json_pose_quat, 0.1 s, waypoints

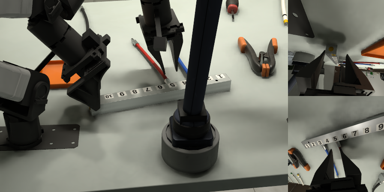R 212 18 51, 5 -18 -98, -12 98 -18, 23. L 151 173 27, 2 -63 -77, 100 1 1, 62. Camera -638 103 578, 82 -3 -58, -4 -100 -1
{"right": {"position": [0.212, 0.018, 0.051], "rotation": [0.018, -0.060, 0.994, -0.090], "gripper": 0.023}, "left": {"position": [0.151, 0.173, 0.027], "rotation": [0.245, 0.663, 0.669, -0.231], "gripper": 0.062}}

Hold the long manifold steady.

{"right": {"position": [0.213, 0.016, 0.050], "rotation": [0.018, -0.058, 0.994, -0.093]}, "left": {"position": [0.149, 0.173, 0.021], "rotation": [0.235, 0.656, 0.679, -0.232], "gripper": 0.042}}
